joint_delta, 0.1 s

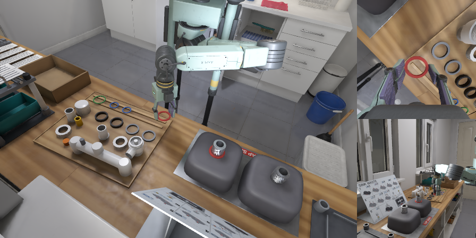R joints -69 106 79 138 71 85 68, 540 -18 91, 0 0 -100, 67 -74 0, 56. Torso joints 610. Base. Camera 1087 167 659, -68 -15 -72, -29 95 7

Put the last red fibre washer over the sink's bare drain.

R427495456448470552610497 B500500500
